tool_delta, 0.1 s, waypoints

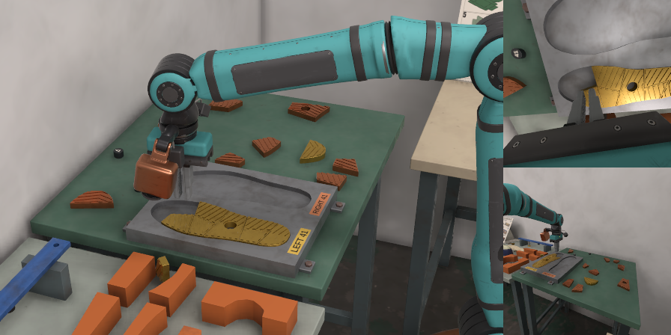R -136 852 1312, 0 100 1, 97 0 -23, 8. Camera 930, 0 52 85, 100 1 0

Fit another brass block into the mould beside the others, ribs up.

R441502504500500468515
